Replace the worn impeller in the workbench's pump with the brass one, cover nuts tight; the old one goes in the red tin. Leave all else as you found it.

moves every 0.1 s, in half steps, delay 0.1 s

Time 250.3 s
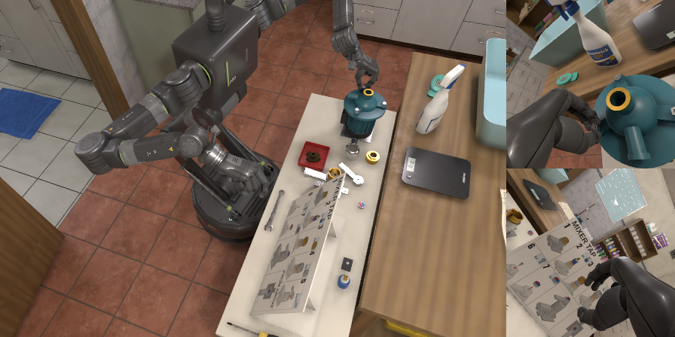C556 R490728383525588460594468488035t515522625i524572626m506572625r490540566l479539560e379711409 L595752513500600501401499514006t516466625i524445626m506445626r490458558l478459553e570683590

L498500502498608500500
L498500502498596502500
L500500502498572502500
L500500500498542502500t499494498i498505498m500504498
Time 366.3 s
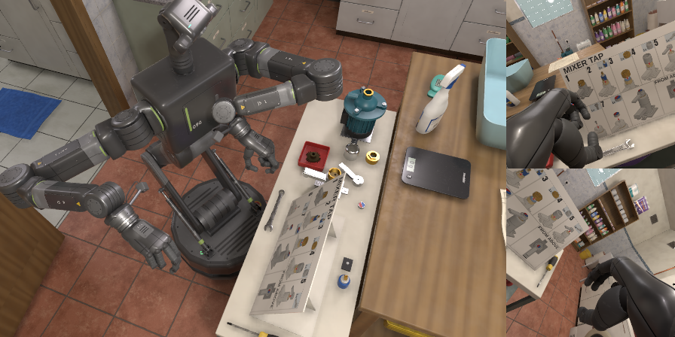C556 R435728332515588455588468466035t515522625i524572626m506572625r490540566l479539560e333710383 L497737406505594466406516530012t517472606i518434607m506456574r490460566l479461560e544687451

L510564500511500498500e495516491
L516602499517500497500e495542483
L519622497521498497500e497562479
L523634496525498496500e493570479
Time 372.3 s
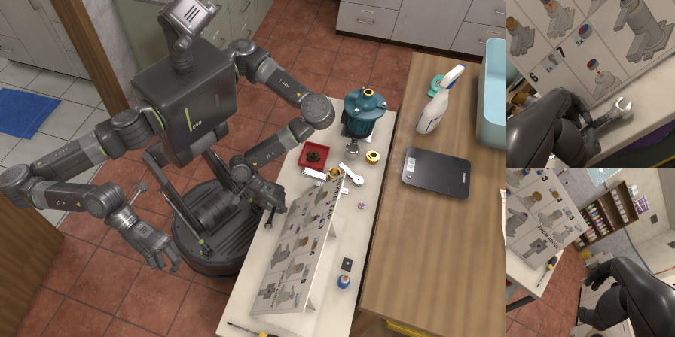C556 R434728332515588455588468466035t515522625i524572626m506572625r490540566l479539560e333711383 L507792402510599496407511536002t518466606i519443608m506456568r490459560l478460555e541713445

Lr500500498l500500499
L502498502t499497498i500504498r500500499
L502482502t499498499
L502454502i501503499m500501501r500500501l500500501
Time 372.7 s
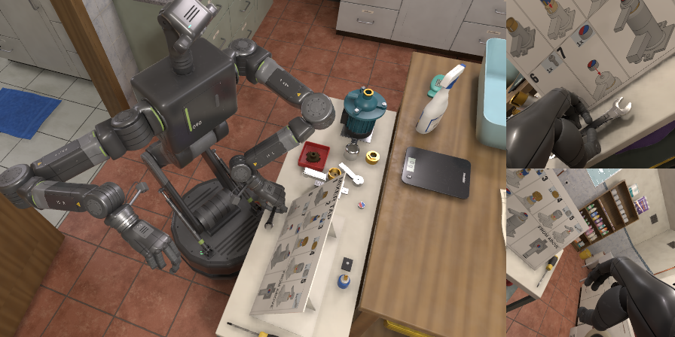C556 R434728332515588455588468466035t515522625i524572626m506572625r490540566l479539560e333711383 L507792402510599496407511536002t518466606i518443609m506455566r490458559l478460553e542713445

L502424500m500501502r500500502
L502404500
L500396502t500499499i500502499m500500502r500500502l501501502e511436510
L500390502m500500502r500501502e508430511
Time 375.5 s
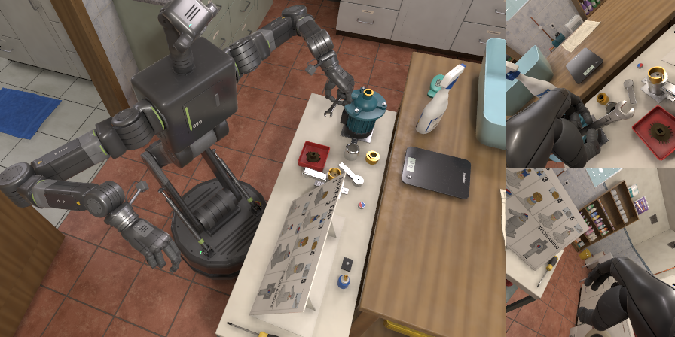C556 R434728332515588455588468466035t515522625i524572626m506572625r490540566l479539560e333711384 L565741482497600496414499551002t517467607i519443609m507457570r490459563l479461557e533717568

L560496580498498477500r500500501e425552527
L552498567l500500501e447534518
L536500544e470518509
L519498521
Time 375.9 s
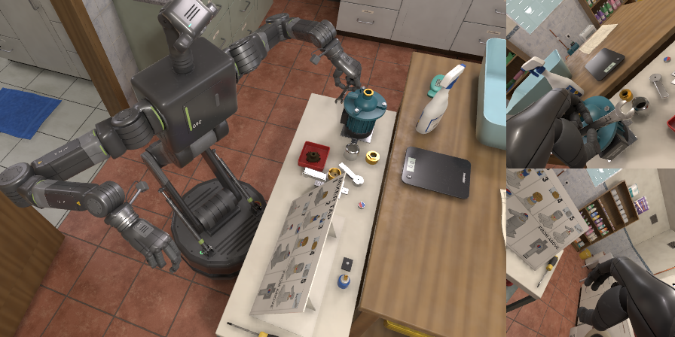C556 R434728332515588455588468466035t515522625i524572626m506572625r490540566l479539560e333711383 L576741497509599494414511550002t517467607i519443609m507457572r490459564l479461558e518728574

L507498505
hold
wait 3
L501500496
L501500494
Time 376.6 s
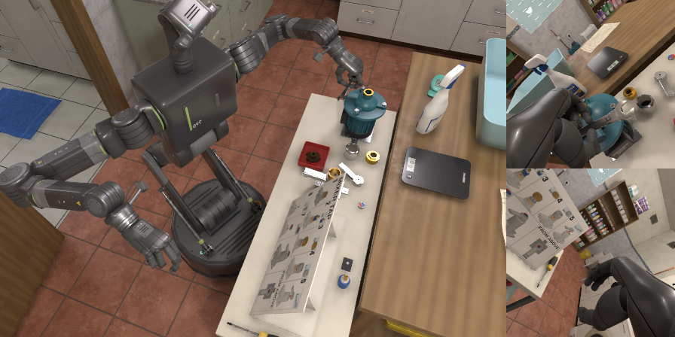C556 R435728332515588455588468466035t515522625i524572626m506572625r490540566l479539560e333710383 L577741499509599494414511550002t517467607i519443609m507457572r490459564l479461558e516729575

hold
hold
hold
B500501500
B496508500
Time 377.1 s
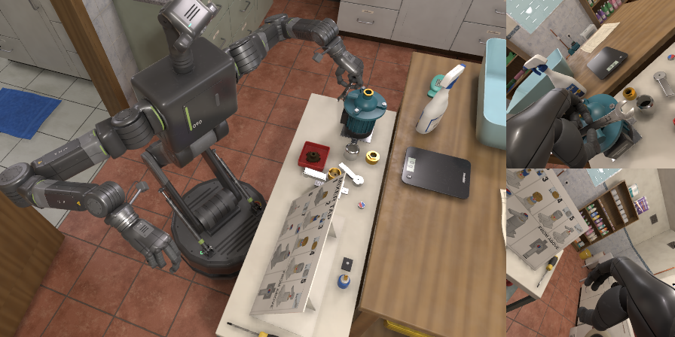C556 R435728332515588455588468466035t515522625i524572626m506572625r490540566l479539560e333710383 L577741499509599494414511550002t517467607i519443609m507457572r490459564l479461558e517729575

B490520500
B483534500
B477546500
B474552500
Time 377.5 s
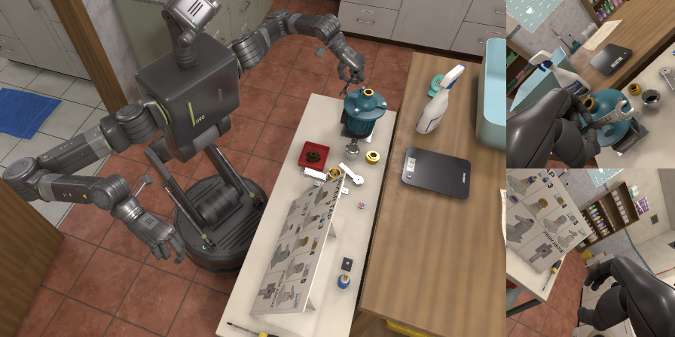C556 R438728341515588456588468466035t515522625i524572626m506572625r490540566l479539560e336710391 L581741507509599495414511550002t517467607i519443609m507457572r490459564l479461558e519729582

B474552500
B477547500
B482538500
B489524500
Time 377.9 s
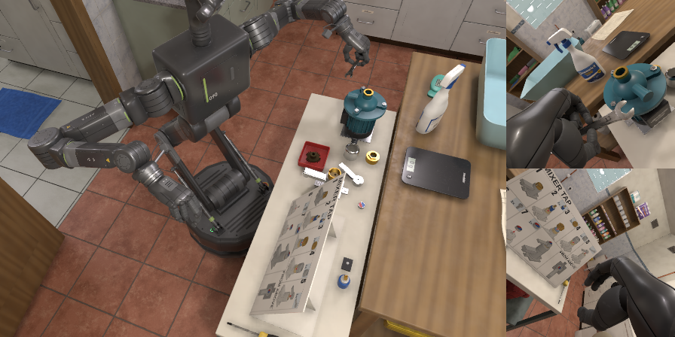C556 R447727365515588455588468466035t515522625i524572626m506572625r490540566l479539560e344710413 L589741531509599494414511550002t517467607i519443609m507457572r490459564l479461558e527729604

hold
L496496489
hold
hold
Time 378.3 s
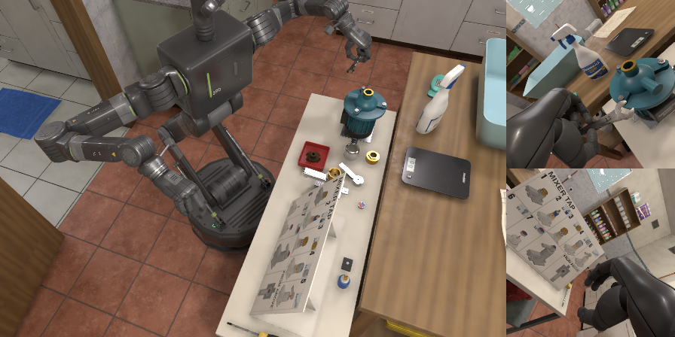C556 R448728367515588455588468466035t515522625i524572626m506572625r490540566l479539560e347710419 L590741534509599495414511551002t517467607i519443609m507457572r490459564l479461558e531729610

hold
hold
hold
hold
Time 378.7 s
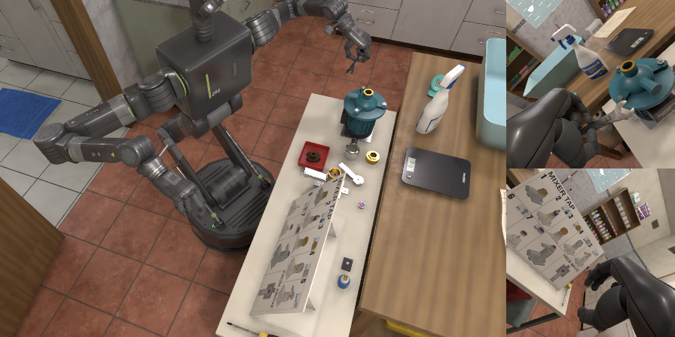C556 R448728368515588455588468466035t515522625i524572626m506572625r490540566l479539560e347710419 L590741534509599494414511550002t517467607i519443609m507457572r490459564l479461558e530729610

hold
hold
hold
L506500499500498500500
L531502499499490504500
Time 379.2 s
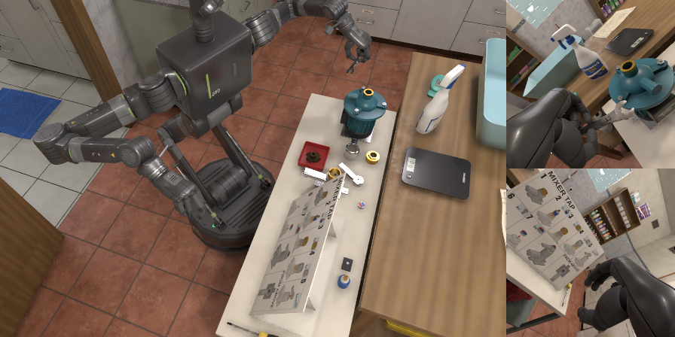C556 R448728368515588455588468466035t515522625i524572626m506572625r490540566l479539560e347710419 L590741534509599494414511550002t517467607i519443609m507457572r490459564l479461558e530729610

L557510499501482508500
L567528498501480508500
L557546499501482506500
L533556499501490504500e504498499
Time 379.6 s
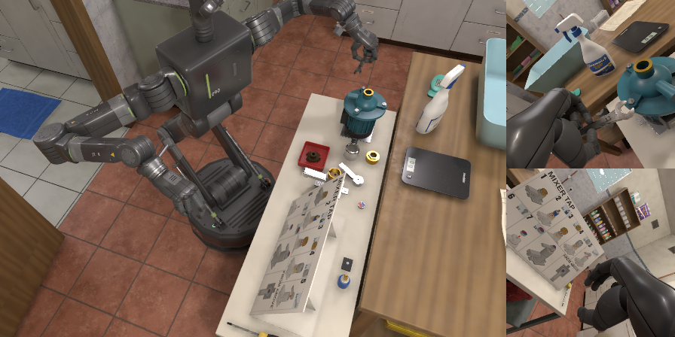C556 R448728368515588455588468466035t515522625i524572626m506572625r490540566l479539560e347710419 L598743534506600495410507543002t517467607i519443609m507457572r490459564l479461558e535725609

L512552500e494508501
L502534500
hold
L500502498
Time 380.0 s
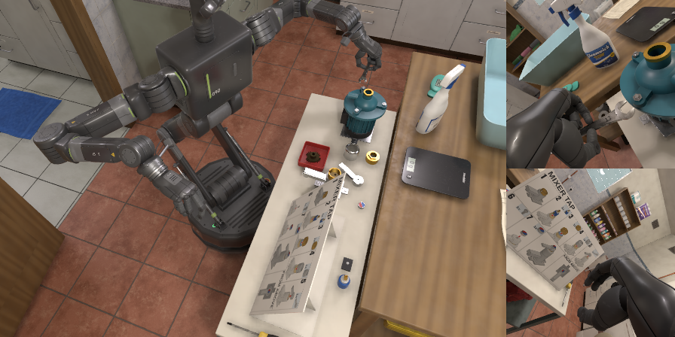C556 R448728368515588455588468466035t515522625i524572626m506572625r490540566l479539560e347710419 L602753535504600496408505538002t517467607i519443609m507457572r490459564l479461558e535725609

hold
hold
L501506492498494510500
L500512486499488518500
L501516484501486520500
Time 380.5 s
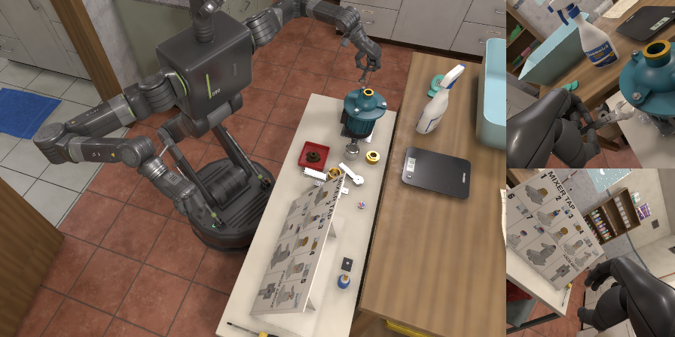C556 R448728368515588455588468466035t515522625i524572626m506572625r490540566l479539560e347710419 L602754535503600495407504538002t517467607i519443609m507457572r490459564l479461558e535725609

L502514486501490516500
L501514492500494510500
L501514494
hold
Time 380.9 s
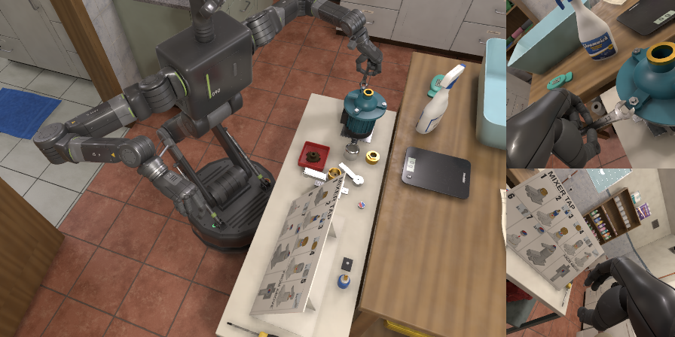C556 R448728368515588455588468466035t515522625i524572626m506572625r490540566l479539560e347710419 L602757532492600495405494531002t517467607i519443609m507457572r490459564l479461558e540722607

hold
L500500498
hold
hold
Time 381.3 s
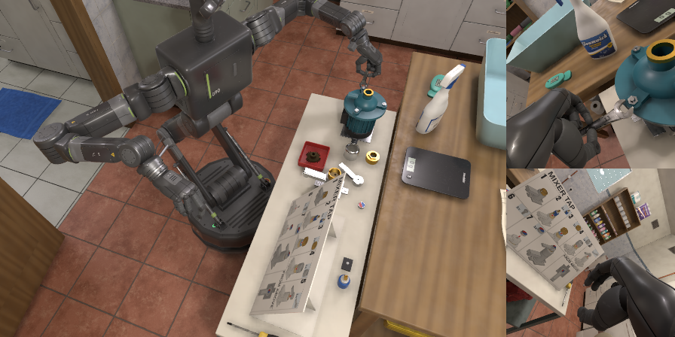C556 R448728368515588455588468466035t515522625i524572626m506572625r490540566l479539560e347710419 L602758532491600495405493531002t517467607i519443609m507457572r490459564l479461558e540721607

L500494498
L500490498
hold
hold
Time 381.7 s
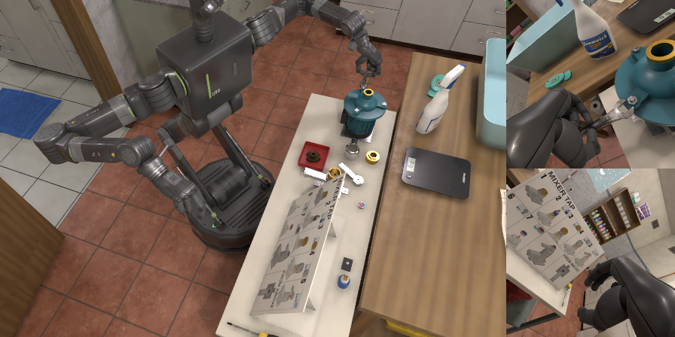C556 R448728368515588455588468466035t515522625i524572626m506572625r490540566l479539560e347710419 L602758532491600495405493531002t517467607i519443609m507457572r490459564l479461558e540721607

L501498496500502500500
hold
L501498494
hold
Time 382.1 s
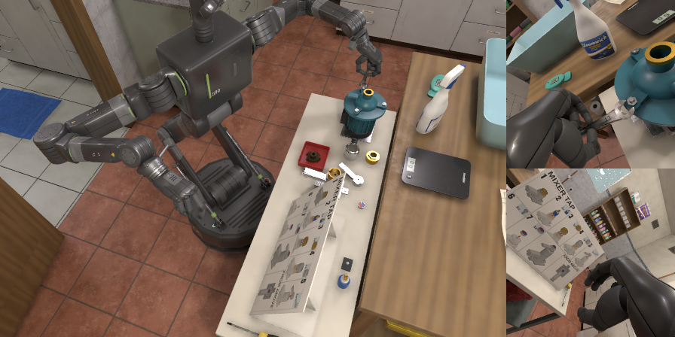C556 R448728368515588455588468466035t515522625i524572626m506572625r490540566l479539560e347710419 L602757532491600495405493532002t517467607i519443609m507457572r490459564l479461558e540721607

L499500494
L499500494
L499500492
L501500492
